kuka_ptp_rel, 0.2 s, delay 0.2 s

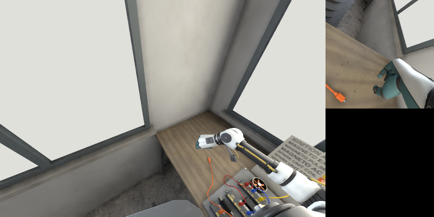R joints -13 60 111 85 -55 -74, 396 -362 98, 32 -7 -95, 23 97 1, 12, tips 15 27 124, 15 66 126, 6 43 74, -10 40 66, -21 39 60. Torso joints 442. Base. Camera 91 -28 737, 75 -20 -64, -25 -97 0

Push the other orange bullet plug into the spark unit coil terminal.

PTP_REL {A1 0.71, A2 -2.52, A3 -1.72, A4 -2.41, A5 2.72, A6 -3.30}
GRIP(12.6)
